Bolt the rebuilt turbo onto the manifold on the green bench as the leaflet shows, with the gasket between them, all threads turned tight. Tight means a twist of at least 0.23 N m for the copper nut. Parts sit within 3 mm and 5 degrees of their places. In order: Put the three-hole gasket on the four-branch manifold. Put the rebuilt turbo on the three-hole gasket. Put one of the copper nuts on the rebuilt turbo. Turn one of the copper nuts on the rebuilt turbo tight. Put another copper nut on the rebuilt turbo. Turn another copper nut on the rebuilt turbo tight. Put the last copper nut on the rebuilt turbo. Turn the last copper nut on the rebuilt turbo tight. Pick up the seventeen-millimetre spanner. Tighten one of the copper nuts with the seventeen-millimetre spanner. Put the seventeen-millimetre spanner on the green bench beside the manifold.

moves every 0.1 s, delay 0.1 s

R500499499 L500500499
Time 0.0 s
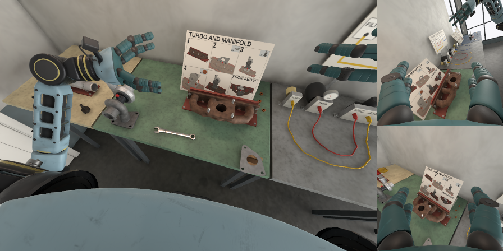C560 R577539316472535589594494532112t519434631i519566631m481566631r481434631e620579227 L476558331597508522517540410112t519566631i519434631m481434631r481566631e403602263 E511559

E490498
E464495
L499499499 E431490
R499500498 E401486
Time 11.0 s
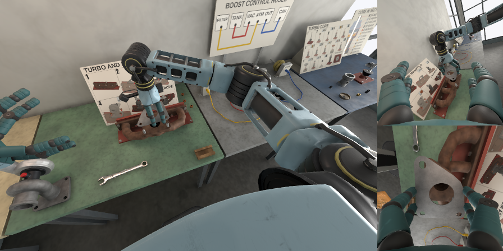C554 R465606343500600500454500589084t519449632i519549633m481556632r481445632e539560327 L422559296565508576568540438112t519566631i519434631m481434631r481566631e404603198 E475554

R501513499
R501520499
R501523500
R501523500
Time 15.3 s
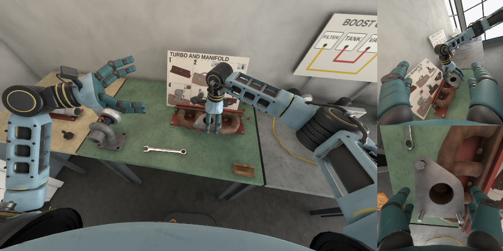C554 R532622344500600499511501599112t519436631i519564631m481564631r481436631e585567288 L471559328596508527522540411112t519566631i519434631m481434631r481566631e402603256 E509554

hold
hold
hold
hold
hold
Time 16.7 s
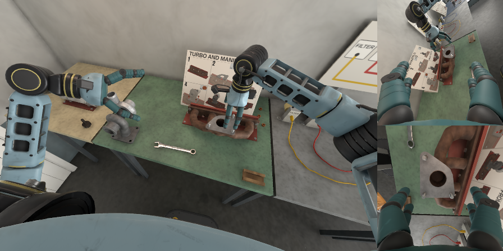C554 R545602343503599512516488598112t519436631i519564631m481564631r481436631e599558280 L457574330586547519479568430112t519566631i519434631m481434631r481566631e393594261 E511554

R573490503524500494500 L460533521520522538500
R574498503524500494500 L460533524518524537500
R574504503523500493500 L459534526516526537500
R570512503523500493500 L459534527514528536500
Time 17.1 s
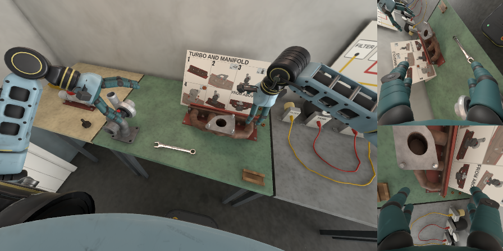C554 R568598345509592538514461591112t519436631i519564631m481564631r481436631e614558264 L444585337565574514436564456112t519566631i519434631m481434631r481566631e386582268 E511554

R563519502523500494500 L458534528511529536500
R546522501519500495500 L458534528509531535500
R529521499513500496500 L458534527506532534500
R514515499507500498500 L459534525503532533500
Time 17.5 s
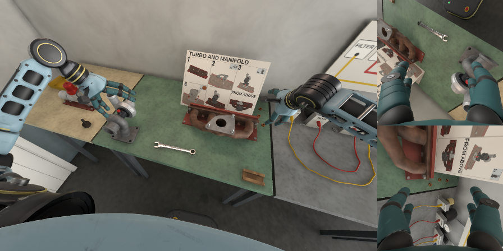C554 R587604347515580559511440579112t519436631i519564632m481564631r481436631e622560250 L430597346536593507407536490112t519566631i519434631m481434631r481566631e385572276 E511554

R505508499 L462532523501530530500
L469525517500525525500
R500500498501500500500 L478517511500518518500
L488509505500511511500
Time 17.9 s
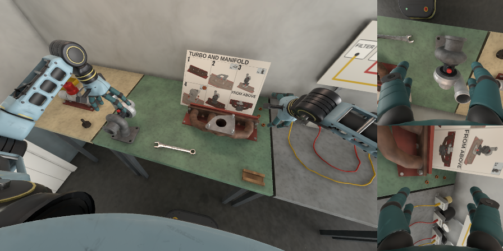C554 R590607347516577562510436576112t519436631i519564632m481564631r481436631e622561248 L418607353507600500403507522112t519566631i519434631m481434631r481566631e389572283 E511554

L495504501
hold
hold
hold
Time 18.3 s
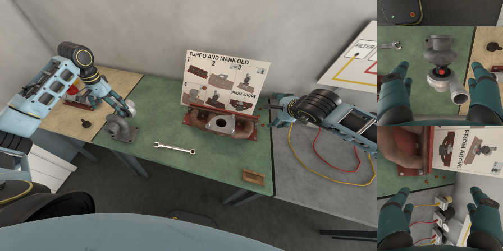C554 R590607346516577562510436576112t519436631i519564632m481564631r481436631e622561248 L415609354500600500404500528112t519566631i519434631m481434631r481566631e389572284 E511554

hold
hold
L500499498
hold
L500499498
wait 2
L500503498
L500508498
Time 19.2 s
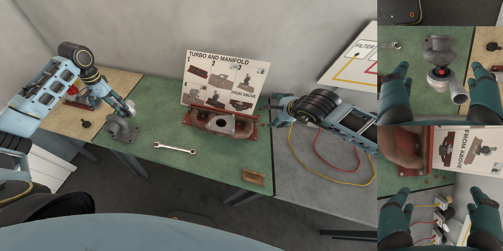C554 R590607346516577562510436576112t519436631i519564632m481564631r481436631e622561248 L415609354500600500404500528112t519566631i519434631m481434631r481566631e389572284 E511554

L500514498
L501519499
L501526499501500501500
L501531499
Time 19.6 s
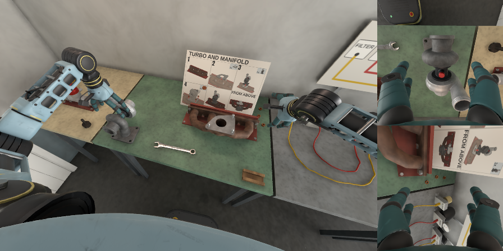C554 R590607346516577562510436576112t519436631i519564632m481564631r481436631e622561248 L415615354500600500404500528112t519566631i519434631m481434631r481566631e389573283 E511554

L500536499
L500538499
L500536498
L500531498
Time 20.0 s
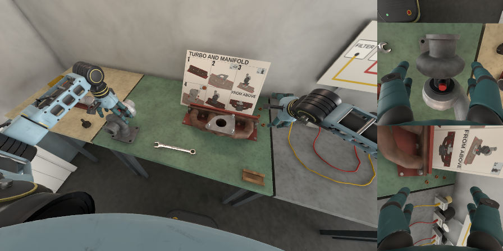C554 R590607346516577562510436576112t519436631i519564632m481564631r481436631e622561248 L415627354499600500404499528112t519566631i519434631m481434631r481566631e390577281 E511554

L500524498
L500516498
L500509499
hold
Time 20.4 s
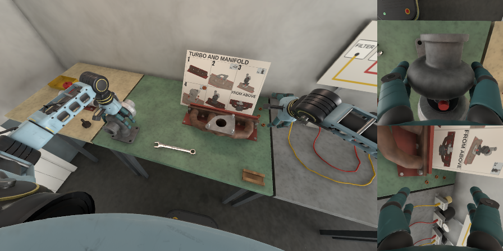C554 R590607346516577562510436576112t519436631i519564632m481564631r481436631e622561248 L415634354499600500404499528112t519566631i519434631m481434631r481566631e391579281 E511554

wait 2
Lm500505500r500495500
hold
Lm500505500r500495500
Lm500505500r500495500
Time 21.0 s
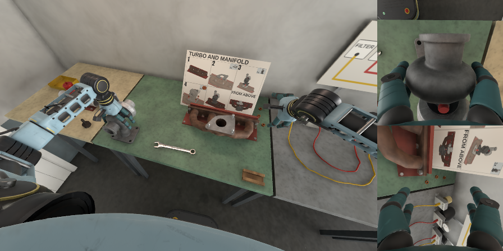C554 R590607346516577562510436576112t519436631i519564632m481564631r481436631e622561248 L415634354499600501404499528112t519566631i519434631m481438631r481562631e391579281 E511554

Lm500505500r500495500
Lm500504500r500496500
Lm500504500r500496500
Lm500504500r500496500
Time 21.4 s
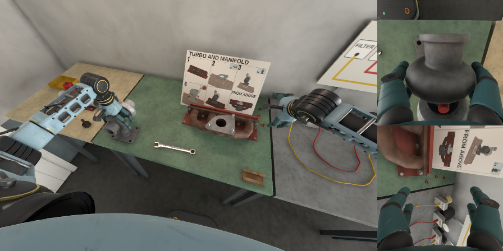C554 R590607347516577562510436576112t519436631i519564632m481564631r481436631e622561248 L415634354499600501404499528112t519566631i519434631m481446631r481554631e391579281 E511554

Lm500504500r500496500
Lm500504500r500496500
Lm500504500r500496500
Lm500504500r500496500
Lm500504500r500496500
Lm500504500r500496500
Lm500504500r500496500
Lm500504500r500496500
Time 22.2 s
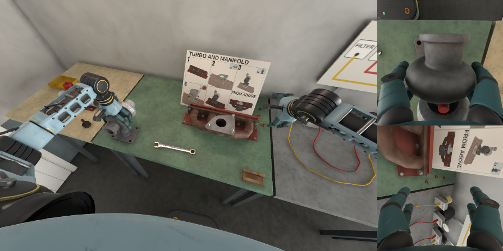C554 R590607346516577562510436576112t519436631i519564632m481564631r481436631e622561248 L415634354499600501404499528112t519566631i519434631m481454631r481546631e391579281 E511554

Lm500504500r500496500
Lm500504500r500496500
Lm500504500r500496500
Lm500505500r500495500
Lm500505500
Lm500505500r500495500
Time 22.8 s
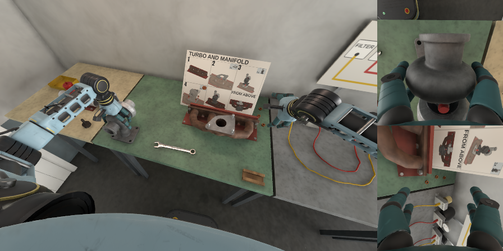C554 R590607346516577562510436576112t519436631i519564632m481564631r481436631e622561248 L415634354499600501404499528112t519566631i519434631m481460631r481540631e391579281 E511554

Lm500505500r500495500
Lm500505500r500495500
Lm500505500r500495500
Lm500505500r500495500
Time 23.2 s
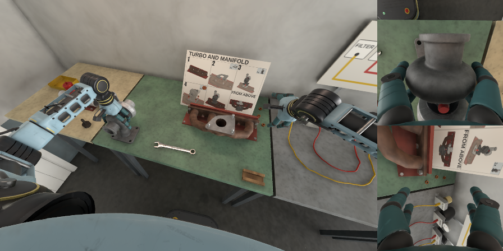C554 R590607347516577562510436576112t519436631i519564632m481564631r481436631e622561248 L415634354499600501404499528112t519566631i519434631m481465631r481535631e391579281 E511554

Lm500505500r500495500
Lm500505500r500495500
Lm500505500r500495500
Lm500506500r500495500
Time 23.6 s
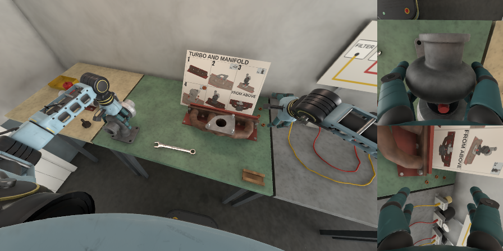C554 R590607346516577562510436576112t519436631i519564632m481564631r481436631e622561248 L415634354499600501404499528112t519566631i519434631m481471631r481530631e391579281 E511554

Lm500506500r500494500
Lm500506500r500494500
Lm500506499r500499499
Lm500506500
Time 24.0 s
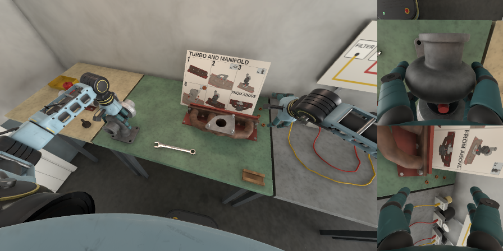C554 R590607346516577562510436576112t519436631i519564632m481564631r481436631e622561248 L415634354499600501404499528112t519566631i519433631m481478631r481527632e391579281 E511554

Lm500505500
Lm500505500
Lm500505500
Lm500503500r500499500
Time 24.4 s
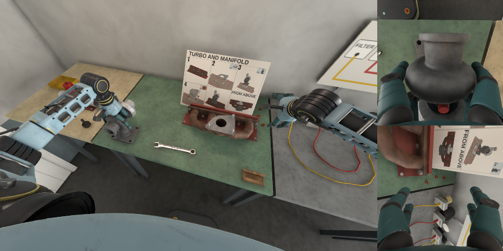C554 R590607346516577562510436576112t519436631i519564632m481564631r481436631e622561247 L415634354499600501404499528112t519566631i519433631m481483632r481528631e391579281 E511554

Lt500484504i500525506m500520491r500479494
Lt500466505i500551504m500537476r500460481
Lt500454502i500569494m500547460r500449466
hold
Li500567493
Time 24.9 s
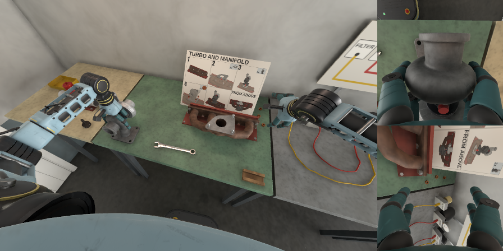C554 R590607346516577562510436576112t519436631i519564632m481564631r481436631e622561247 L415634353499600500404499528105t519560632i519439632m481486631r481524631e391579281 E511554

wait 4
L501497499
hold
hold
L501495499
L501492499
L501486499
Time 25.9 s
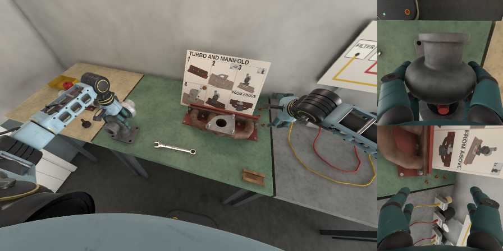C554 R590606346516577562510436576112t519436631i519564632m481564631r481436631e623561247 L416634353499600499404499528104t519560632i519439632m481486631r481524631e391579281 E511554

L501479498i500565494m500545462
L501467498t500458501i500567493r500452467
L501457498
L502457497
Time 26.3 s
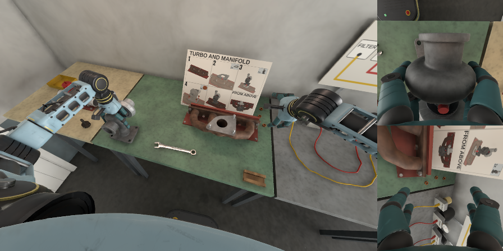C555 R590606345516577562510436576112t519436631i519564632m481564631r481436631e624560245 L416629352499600499404499528104t519560632i519439632m481486631r481524631e391577279 E511554

L503455496
L502466497
hold
hold
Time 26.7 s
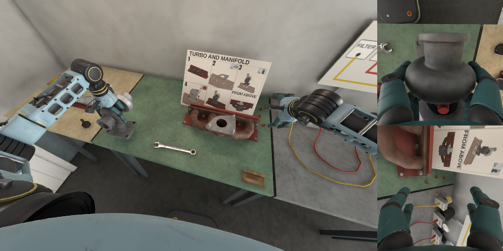C555 R590606346516577562510436576112t519436631i519564632m481564631r481436631e623560246 L416621353499600500404499528104t519559632i519439632m481486631r481524631e390575280 E511554

hold
hold
hold
L503481496
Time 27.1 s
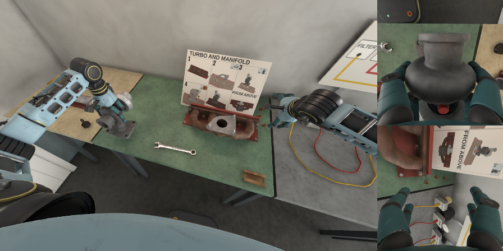C555 R590606345516577562510436576112t519436631i519564632m481564631r481436631e623560245 L416621353499600499404499528104t519559632i519439632m481486631r481524631e390575280 E511554

L504473497
L509459497
L515447496e504490511
L524439496e504483515
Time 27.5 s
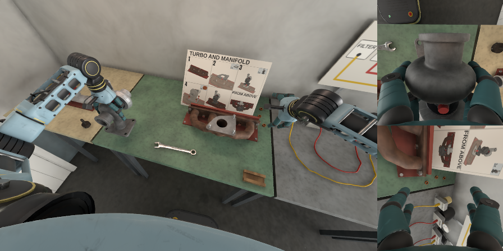C555 R590606345516577562510436576112t519436631i519564632m481564631r481436631e624560245 L418614352499600499404499528104t519560632i519439632m481486631r481524631e391573282 E511554

L533437495e505478518
L541440494e508475522
L548445494e512476524
L552451494e516477526
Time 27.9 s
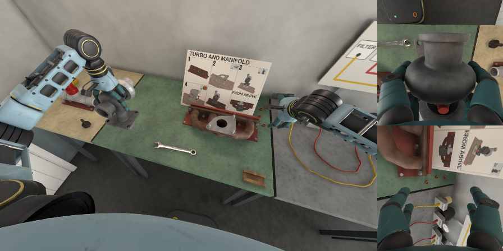C555 R590607346516577562510436576112t519436631i519564632m481564631r481436631e623560246 L429598352499600500404499528104t519560632i519439632m481486631r481524631e393566288 E511554

L556456494e519476527
L559461493e522476527
L560465493501500499500e523472526
L562468492e527471526
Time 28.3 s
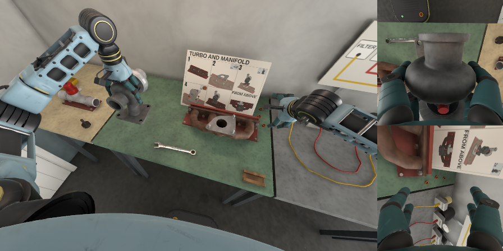C555 R590607345516577562510436576112t519436631i519564632m481564631r481436631e623560245 L446588351499600500404499528104t519559632i519439632m481486631r481524631e399559297 E511554

Re498504503 L563470492e529468525
Re498505503 L564472492e532466524
Re498506503 L564475493e536469523
R501499497 L564477493e542471522
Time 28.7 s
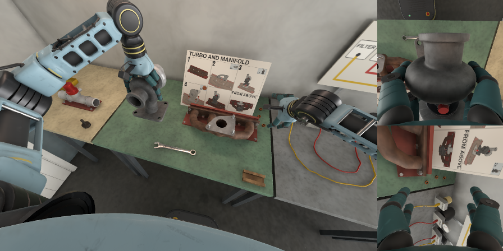C555 R590607345516577562510436576112t519436631i519564632m481564631r481436631e622561245 L466583350499600499404499528104t519559632i519439632m481486631r481524631e408549305 E511554

L564478493501500499500e546472520
L564480492e548475517
L564482492
L564483492
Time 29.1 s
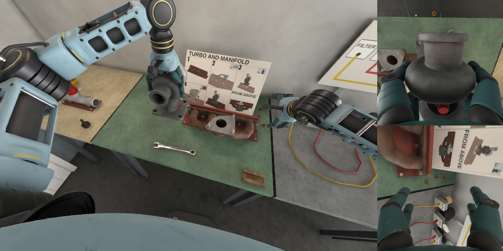C555 R590607345516577562510436576112t519436631i519564632m481564631r481436631e622562245 L486580349499600498404499528104t519559632i519439632m481486631r481524631e422542311 E511554

L565485492
L565487492
L564489492
L564491492
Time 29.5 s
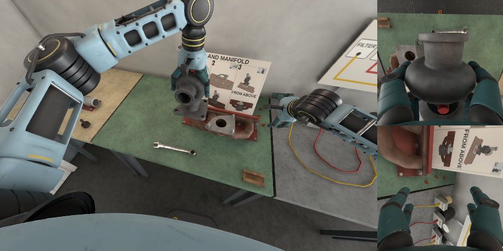C555 R589607345516577562510436576112t519436631i519564632m481564631r481436631e622562245 L507578347498600498404499528104t519559632i519439632m481486631r481524631e441540313 E511554

L563494492
L560498492e564493489
L555502492e560494485
L541504493
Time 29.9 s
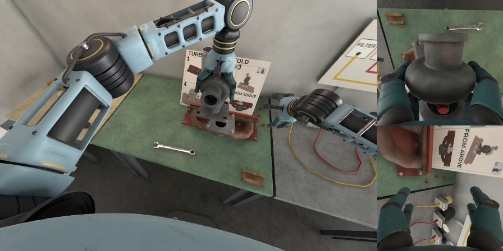C555 R589607345516577562510436576112t519436631i519564632m481564631r481436631e621562245 L527581346498600498404499528104t519559632i519439632m481486631r481524631e460540311 E511554

L526504495
L511500496502500499500
L502496497
L498492497
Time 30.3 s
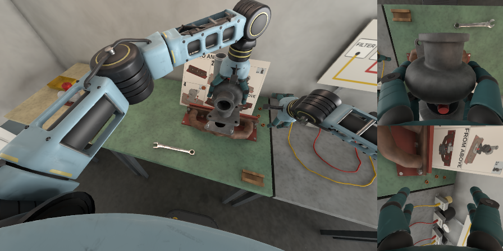C555 R589607345516577562510436576112t519436631i519564632m481564631r481436631e621562246 L534585346499600498404499528104t519559632i519439632m481486631r481524631e467541309 E511554

hold
hold
hold
L498491496
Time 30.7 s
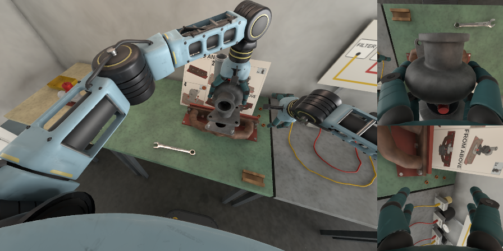C555 R589607345516577562510436576112t519436631i519564632m481564631r481436631e621562246 L534585346499600498404499528104t519559632i519439632m481486631r481524631e468541309 E511554

L497494496
L496501496502500499500
L496506495
L496509495503501499500
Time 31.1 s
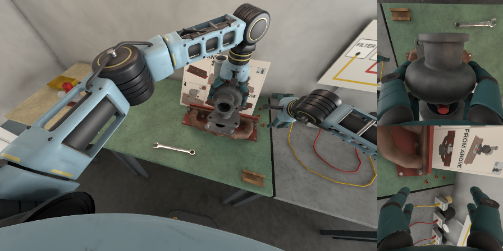C555 R589607346516577562510436576112t519436631i519564632m481564631r481436631e621562246 L534588346499600499404499528104t519559632i519439632m481486631r481524631e466543309 E511554

L496509495
L497506495
L497503495502500499500
L497501496
